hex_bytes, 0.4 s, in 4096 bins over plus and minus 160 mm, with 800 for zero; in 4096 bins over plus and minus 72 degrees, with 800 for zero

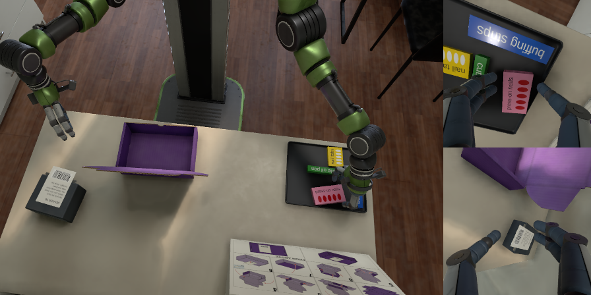R -431 873 422, 32 71 -63, 32 -71 -63, 55, tips 0 -36 145, 12 35 147, -12 36 147. L 401 989 277, 0 100 0, 13 0 -99, 67, tips 0 42 145, 12 -41 146, -12 -41 147. Base. Camera 1034, 2 92 39, 100 -2 0

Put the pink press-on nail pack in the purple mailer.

80080080080080080090B8008008008008008008008008008038068B380080080077E800800800800800800800800800800800800
